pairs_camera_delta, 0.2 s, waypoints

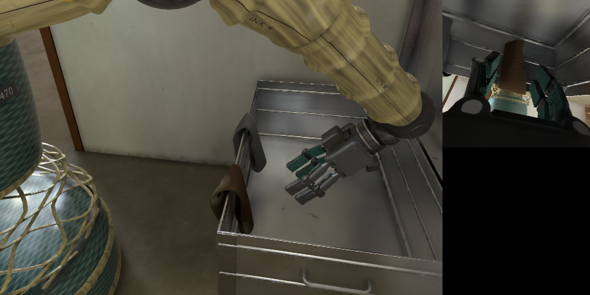R 159 67 700, -66 54 52, -20 54 -82, 64. Camera 858, -1 -83 -56

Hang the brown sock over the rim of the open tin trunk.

position x=+12 y=-36 z=-27 rotation rx=-0.5 ry=+2.4 rz=-3.5
